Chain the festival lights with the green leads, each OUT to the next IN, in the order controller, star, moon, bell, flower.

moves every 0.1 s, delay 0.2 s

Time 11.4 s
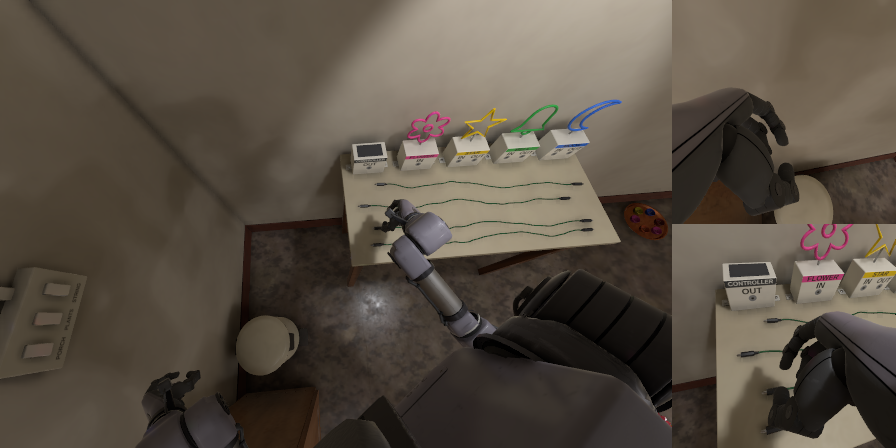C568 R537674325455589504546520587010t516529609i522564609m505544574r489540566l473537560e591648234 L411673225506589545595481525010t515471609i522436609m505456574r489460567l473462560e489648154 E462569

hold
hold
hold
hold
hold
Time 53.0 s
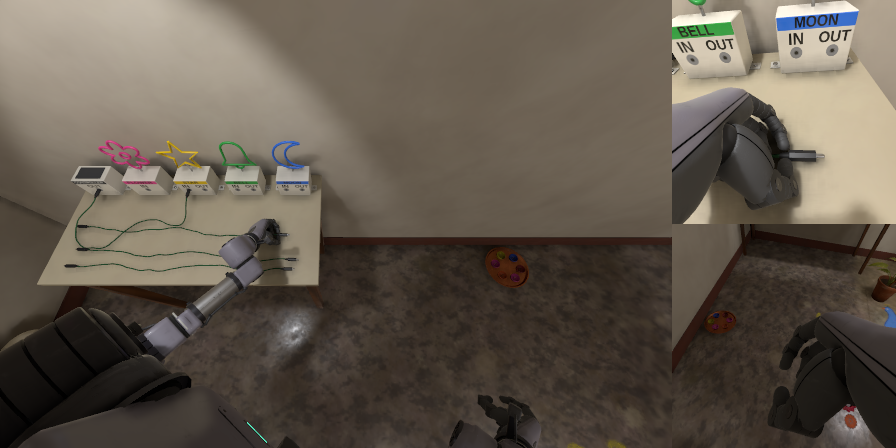C564 R592674228491589544596519480010t516529608i522564610m505543574r489540566l473538560e518649153 L448709345548587511532494405002t516466608i522443610m505456574r489460566l473463559e398644245 E536564

Lt500500499i500501499
L500501500t500497498i500504497m500500498r500500498l500500499
Lt501494496i500506495m500500497r500500497l500500497
Lt501496498i500503498m500500497r500500497
L500501500t501497499m500500497r500500497l500500497
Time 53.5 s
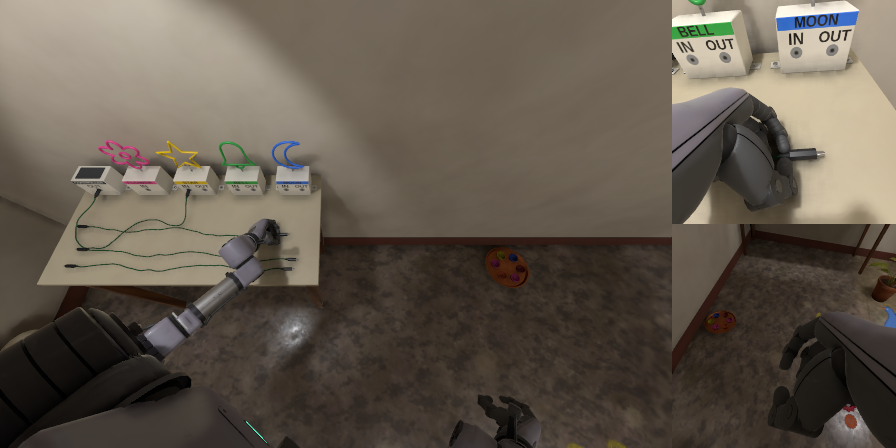C564 R592674228491589544596519480010t516529608i522564610m505543574r489540566l473538560e518649153 L448709345548587511532494405000t516466608i522446609m505456573r489460565l473463559e398644245 E536564

Lm500500497r500500497l500500498
Lm500500497r500500497l500500498
Lt501496498i500504498m500500497r500500497l500499498
L500501500t501495498i500505497m500500497r500499497l500499498
Lt501494498m500500497l500499498
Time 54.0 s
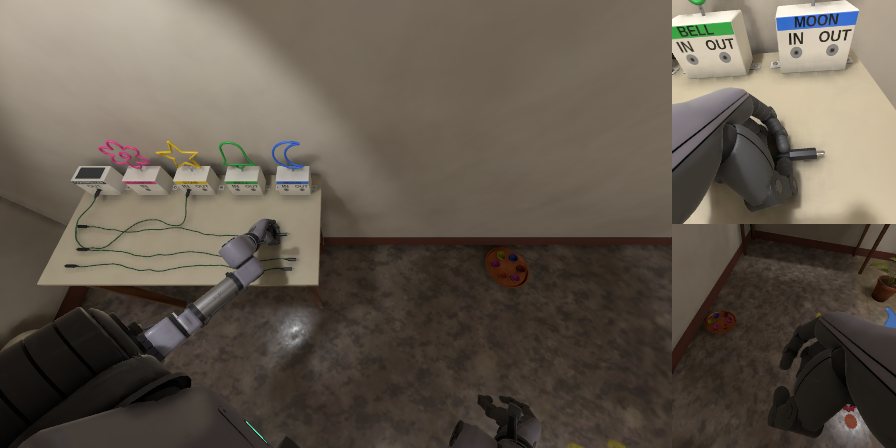C564 R592674228491589544596519480010t516529608i522564610m505543574r489540566l473538560e518649153 L448709345548587511532494405000t516466608i522446609m505456568r489460559l473462554e398644245 E536564

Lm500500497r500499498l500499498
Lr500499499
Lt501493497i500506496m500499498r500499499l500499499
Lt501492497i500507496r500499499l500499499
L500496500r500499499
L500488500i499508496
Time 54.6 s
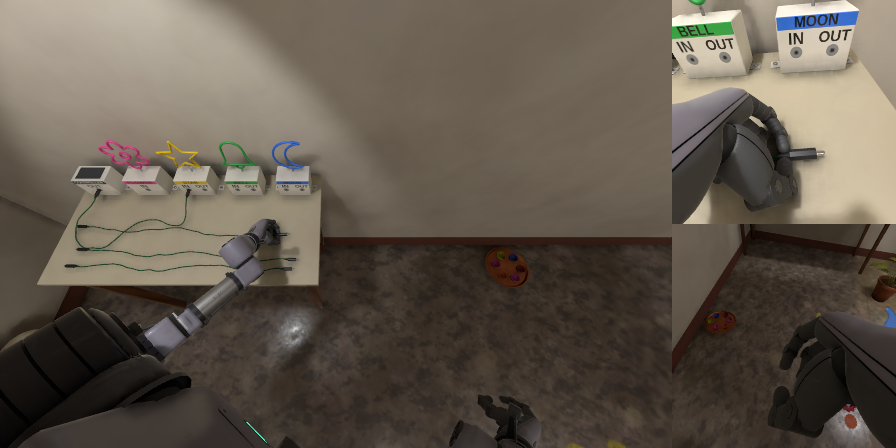C564 R592674228491589544596519480010t516529608i522564610m505543574r489540566l473538560e518649153 L448709345548587511532494405000t516466608i522446609m505455563r488458556l472461551e398644245 E536564

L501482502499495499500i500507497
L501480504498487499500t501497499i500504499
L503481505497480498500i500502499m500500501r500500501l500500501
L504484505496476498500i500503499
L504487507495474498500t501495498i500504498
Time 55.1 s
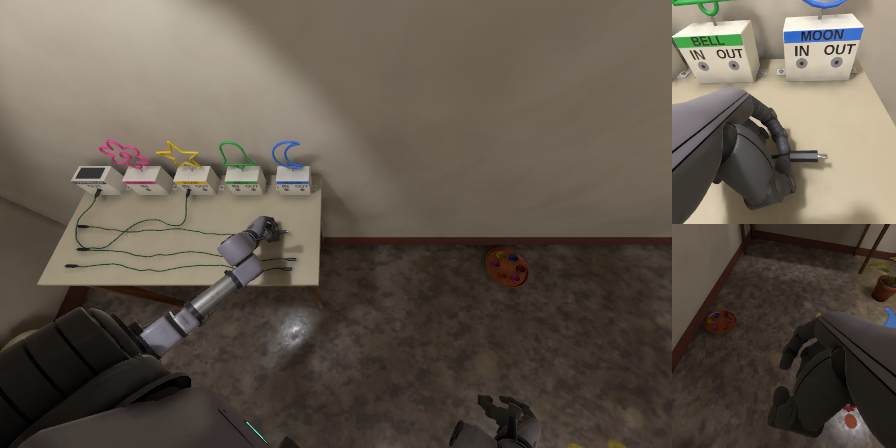C564 R592674228491589544596519480010t516529608i522564610m505543574r489540566l473538560e518649153 L448703346547587513540493408000t515463608i521448609m505455563r488457556l472460551e397644245 E536564

L504489508495473498500t501494498i499505497
L504492509496473498500i499506497m500500499l500500499
L504494508496473498500t502493497i500507496r500500499
L504496509495473498500t502494497i500505497
L504496510495472498500t502496498i500504498m500501502r500501501l500500501
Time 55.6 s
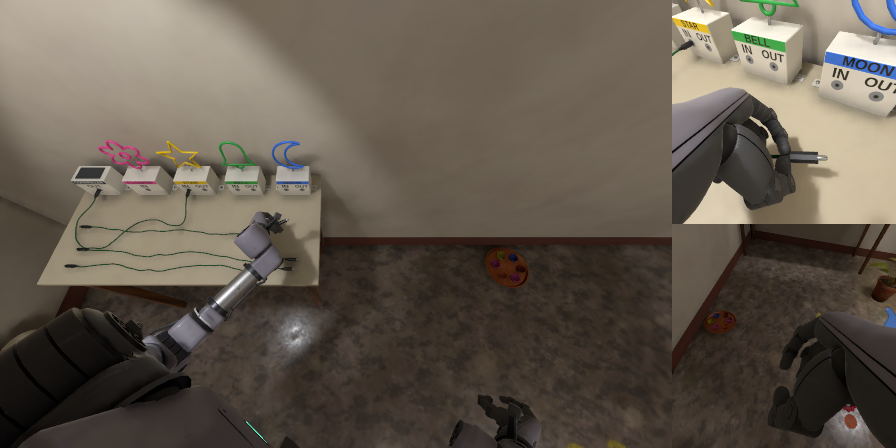C564 R592674228492589544596519480010t516529608i522564610m505543574r489540566l473538560e518649153 L450696350541587528576484436000t515463608i521448609m505455564r488457557l472460551e410650248 E536564

L504498511495472498500t502495498r500501502l500501502
L504500511495473499500m500501503r500501503l500501502
L504501513495473498500t501496498l500501502
L505501514495473498500m500500502r500500502
L504503515495472498500l500500501
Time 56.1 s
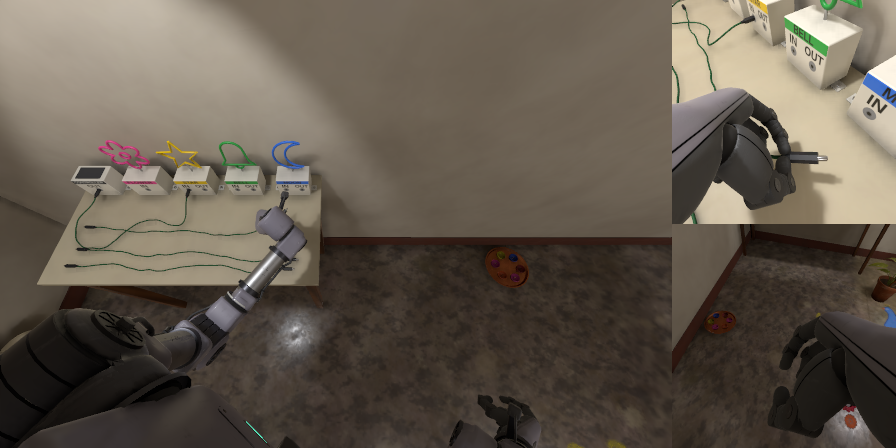C564 R592674228492589544596519480010t516529608i522564610m505543574r489540566l473538560e518649153 L451695355528588538596477482000t515463608i521449609m505456565r488458558l472461553e428653258 E536564

L504505516495474498500l500500501
L504507518495476498500
L503509519496478498500m500500499r500500499l500500499
L502509517497485499500l500500499
L501510515498493500500
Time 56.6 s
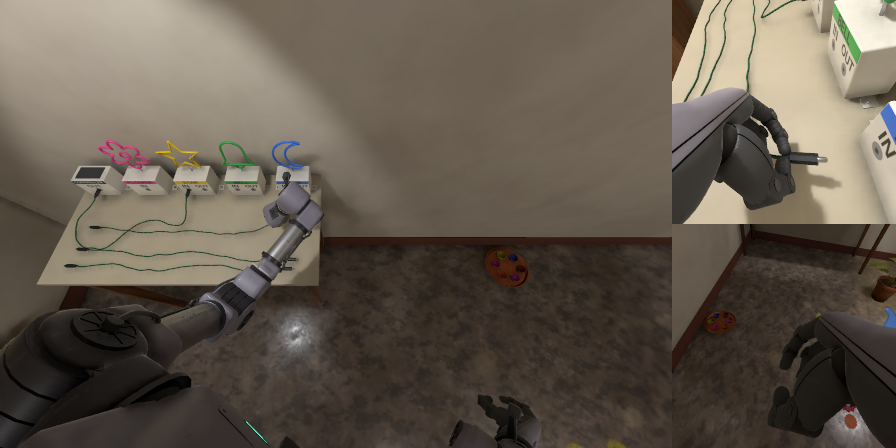C564 R592674228491589544596519480010t516529608i522564610m505543574r489540566l473538560e518648153 L453697363513591540592473530000t514463608i521449609m505456567r488458560l473461554e441650276 E536564

L500508511m500500501r500500501l500500501
hold
hold
L500500500r500500499l500500499
Lm500500499
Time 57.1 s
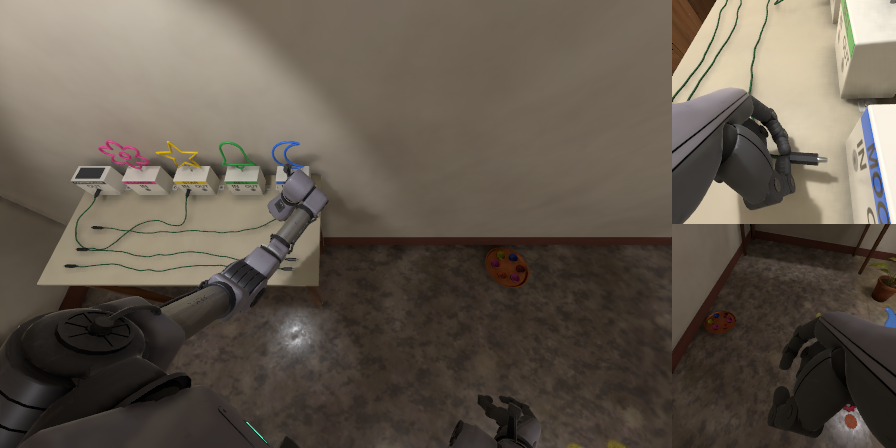C564 R592674228491589544596519480010t516529608i522564610m505543574r489540566l473538560e518649153 L453701370508592539586474543000t514463608i521449609m505456567r488458560l473461554e446645285 E536564

hold
Lm500500498r500500499
L500500501
L500501506499498499500
L501500512497496498500
L501499514496495498500
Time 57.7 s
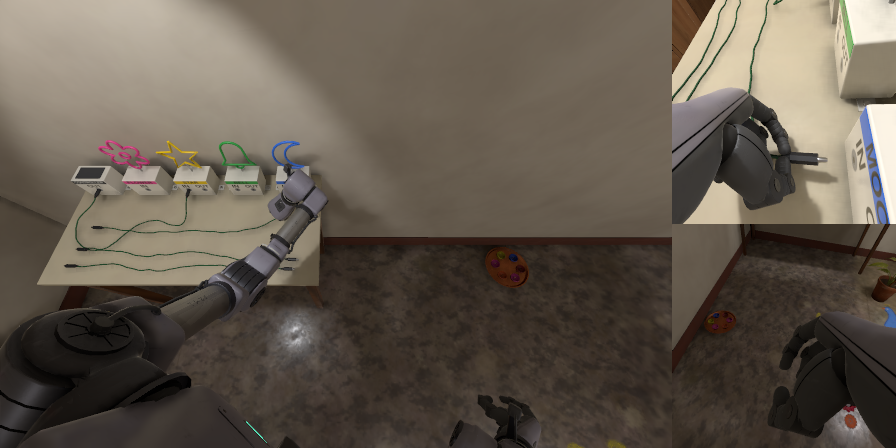C564 R592674228491589544596519480010t516529608i522564610m505543574r489540566l473538560e518649153 L453701371509592539586474544000t514463608i521449609m505456565r488458558l473461553e447645287 E536564

L501499512497497499500
L500500507
L499500505499499500500
L500500505
L501499505
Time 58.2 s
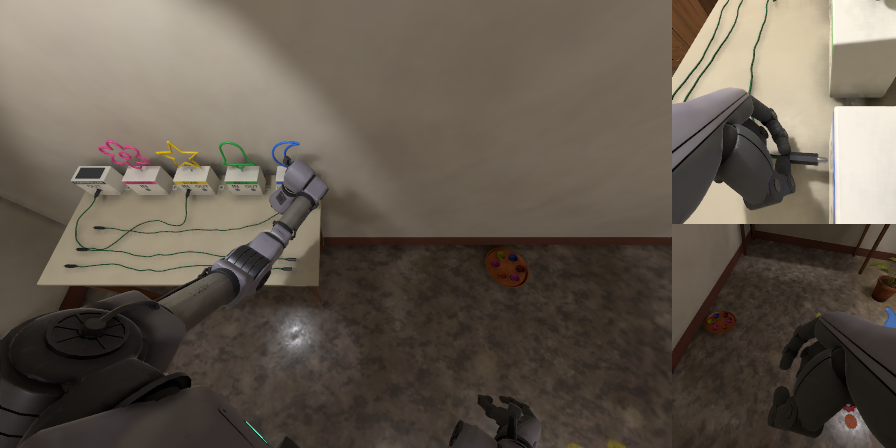C564 R592674228491589544596519480010t516529608i522564610m505543574r489540566l473538560e518649153 L453701376508593535583474549000t514463608i521449609m505456565r488458558l473461553e450641293 E536564

L501499503
Lt502495498l500499499
Lt502494497i500505497m500499499r500499499
Lt502493497i500506497m500499498r500499498l500499498
L500499502501501500500i499507496l500500499
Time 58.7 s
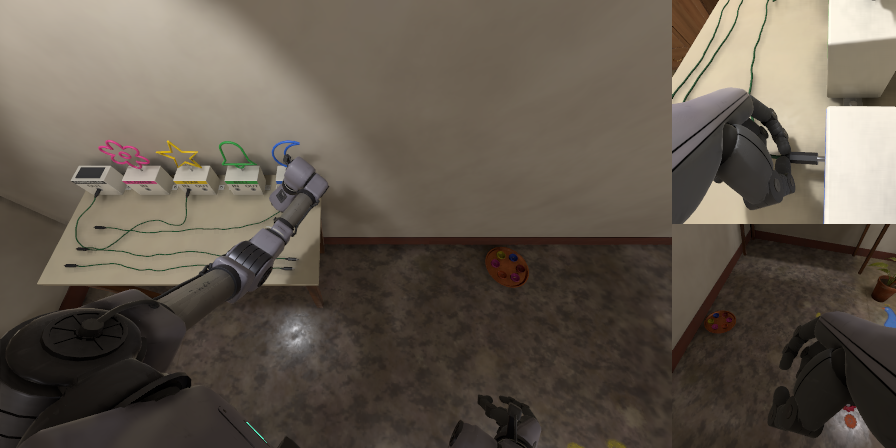C564 R592674228491589544596519480010t516529608i522564610m505543574r489540566l473538560e518649153 L453701377508594534583474550000t514463608i521448609m505456565r488458558l472460552e451639296 E536564

L499497502t502492497m500500501r500500501l500500501
L499495502501502500500t502491496i499508495m500501502r500501502
L499496504501502500500i499509494m500501502
L500497506t503490495i499510494l500501501
L502496508
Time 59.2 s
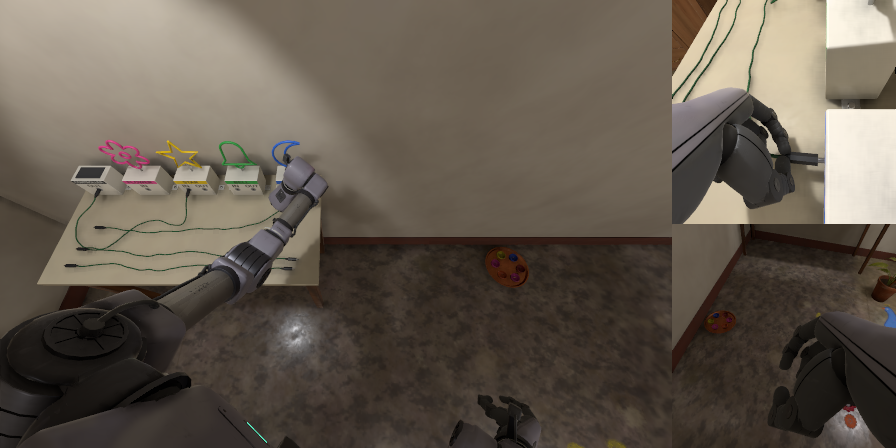C564 R592674228491589544596519480010t516529608i522564610m505543574r489540566l473538560e518648153 L453700377509593535584474548000t514462608i521448609m505456565r488458558l472460553e450640295 E536564

L502495510t503489494i499511493
L502495512
L503495513t503488493i499513492l500499499
L503494513
L503493515t504487493i499514491m500499499r500499499
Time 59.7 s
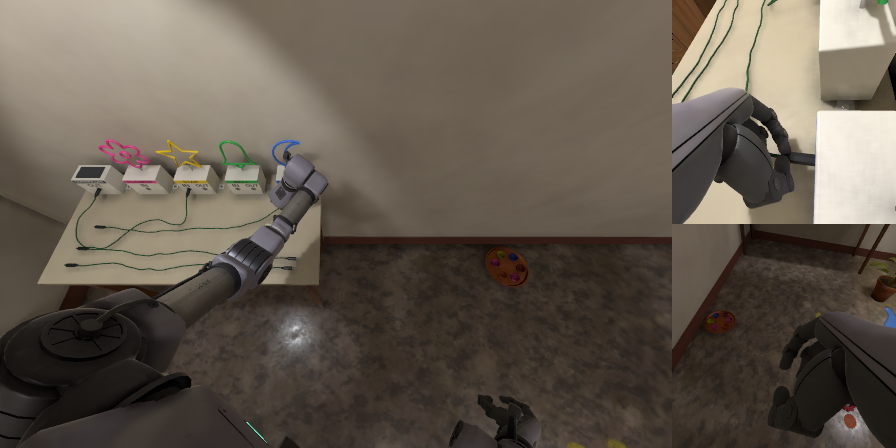C564 R592674228491589544596519480010t516529608i522564610m505543574r489540566l473538560e518648153 L453700379509593535584474548000t514462608i521448610m505456566r488458558l473461554e451638297 E536564

L503492517
L504491519t504486492i499516490l500500499
L503491519
L502491517t505486490i499518488m500500499r500500499
L500495508
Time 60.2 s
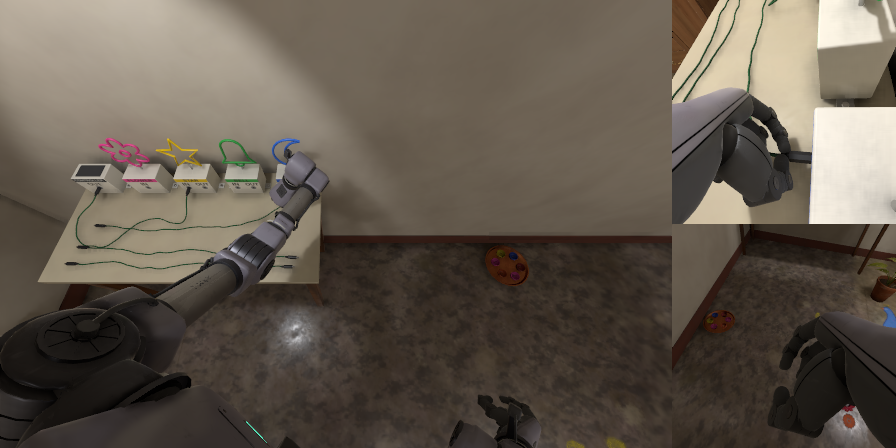C564 R592674227491589544596519480010t516529608i522564610m505543574r489540566l473538560e518648154 L453700380508594534584475549000t513460608i521446610m505455565r488457557l472460552e452636300 E536564

L498499499
L498500497
hold
hold
L500500499t505484491i499516489m500500499r500500499l500499499
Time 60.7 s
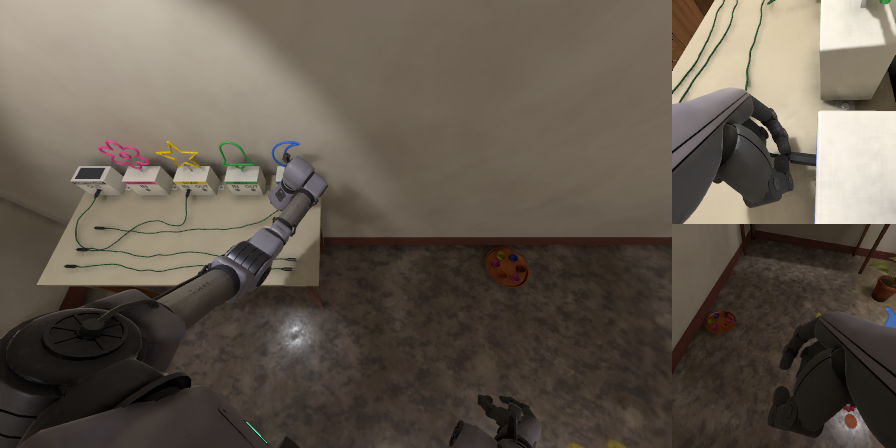C564 R592674228491589544596519480010t516529608i522564610m505543574r489540566l473538560e518649153 L453700378509593536584473548000t513461608i521448609m505455564r488457557l472460552e450639295 E536564

Lt503490494i499510493m500501501r500501501l500500501
Lt502501499i500498498m500501507r500501505l500501504
Lt502509501i501489500r500500507l501503506
Lt502510501i501487500m500500506r500500507l501502506
L500500499t501508500m500500505r500501505l500501504
Lt500503499i500497500r500502503
Ll500500501
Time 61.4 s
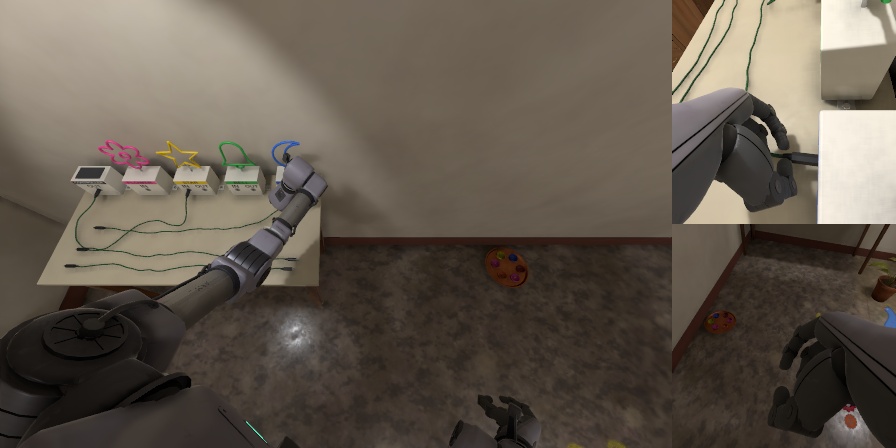C564 R592674228491589544596519480010t516529608i522564610m505543574r489540566l473538560e518649153 L453700378509593536584474547005t515468609i522439609m505456571r488458563l473463557e450639295 E536564

hold
L500497498
L500493496500501500500
L500488491500505500500
L500484486501509500500
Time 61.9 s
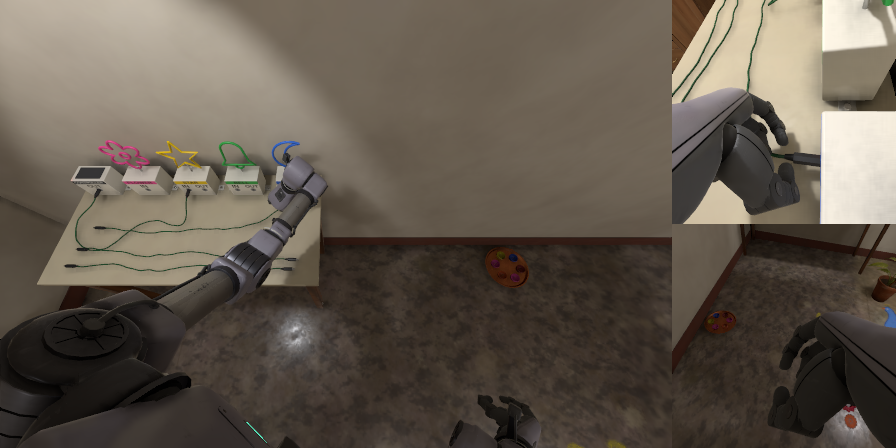C564 R592674228491589544596519480010t516529608i522564610m505543574r489540566l473538560e518649153 L453699377509593536584474547010t515471608i522436609m505456574r489460566l473463559e449640294 E536564

L500483480502517500500
L501483478503523501500
L501485477503526501500
L501486478503527500500
L501487478504528500500
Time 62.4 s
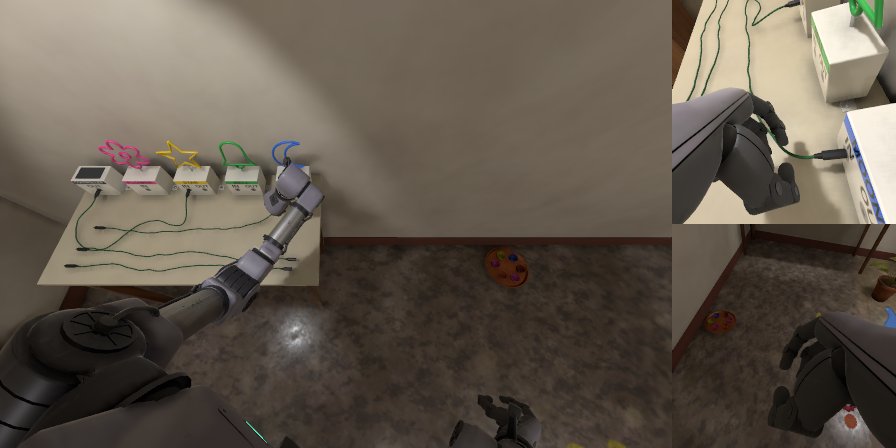C564 R592674228491589544596519480010t516529608i522564610m505543574r489540566l473538560e518649153 L454691369518592535594473522010t515471608i522436609m505456574r489460566l473463559e442647283 E536564

L501488477504528501500
L502489475503527501500
L503490474503526500500
L503489473503527500500
L503489470503527500500
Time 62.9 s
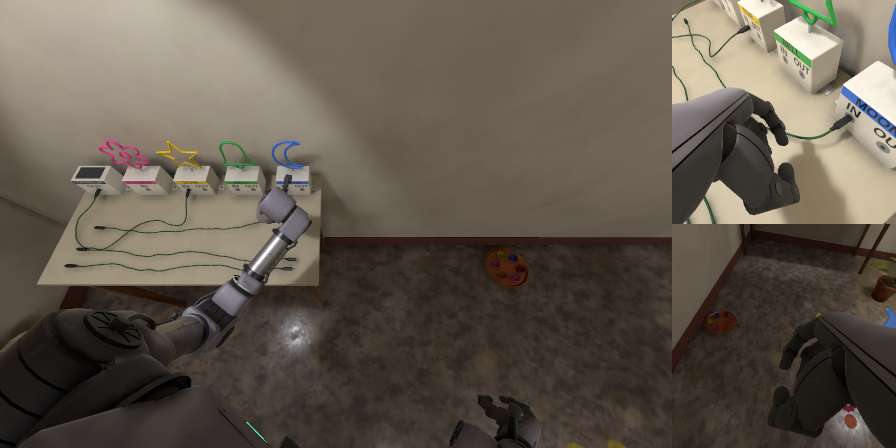C564 R592674228491589544596519480010t516529608i522564610m505543574r489540566l473538560e518649153 L455684355534590527592475469010t515471608i522436609m505456574r489460566l473463559e427653262 E536564

L504489467503527500500
L505489463503527500500
L506487456503527500500
L506487453503524500500
L506490459502518499500
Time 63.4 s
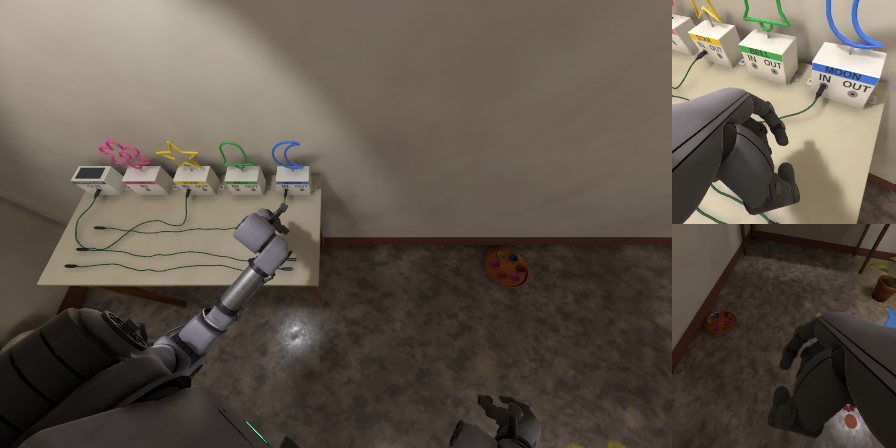C564 R592674228491589544596519480010t516529608i522564610m505543574r489540566l473538560e518649153 L458678338542590514569478431010t515471608i522436609m505456574r489460566l473463559e416652247 E536564

L505493469501512499500
L503496483501506500500
L501499494500502500500
hold
hold
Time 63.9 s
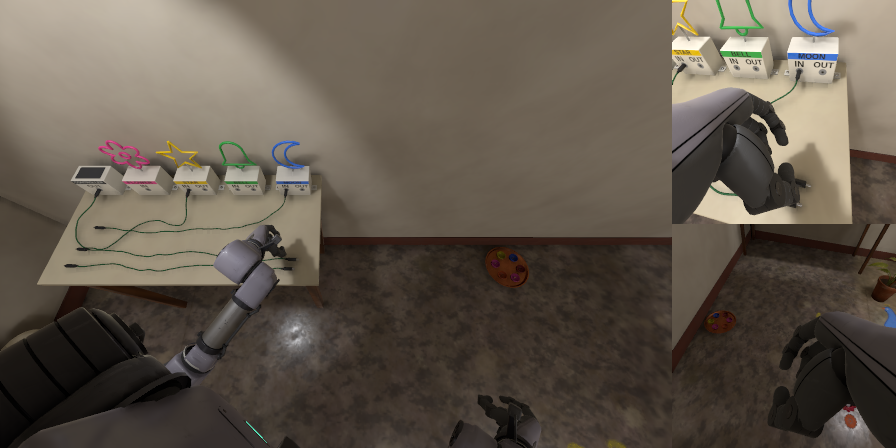C564 R592674228491589544596519480010t516529608i522564610m505543574r489540566l473538560e518649153 L460674322545589506550481416010t515471608i522436609m505456574r489460566l473463559e413648227 E536564

hold
B498505504
B496513512
B492523521
B489532529
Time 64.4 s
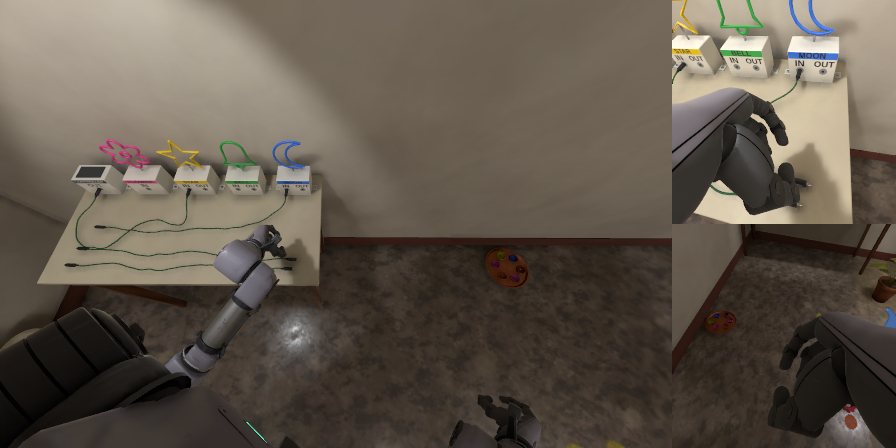C564 R592674228492589544596519480010t516529608i522564610m505543574r489540566l473538560e518649153 L461674322545589506550480416010t515471608i522436609m505456574r489460566l473463559e413648228 E536564

B486541537
B483548542
B480554548
B478559554
B477563558
